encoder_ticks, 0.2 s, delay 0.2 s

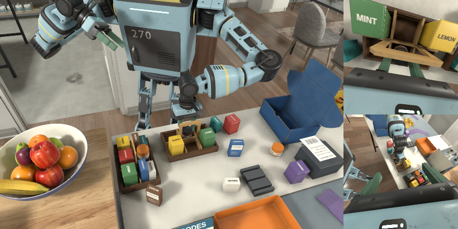R joints 73 35 -35 129 -86 78 -29, 351 -43 394, 8 81 -58, 91 18 38, 110. L joints 76 53 -87 120 -120 83 101, 380 239 65, 11 6 -99, 52 -86 0, 44. Torso joints 500. Base. Camera 1069 342 786, -71 -18 -68, -25 97 1
2875,2451,1646,3516,1068,2939,1721,110,2908,2648,1055,3415,683,2996,3192,44,500,0,0,2048

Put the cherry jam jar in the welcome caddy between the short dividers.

2875,2451,1646,3516,1068,2938,1720,110,2896,2644,1049,3405,668,2984,3192,34,500,0,0,2048
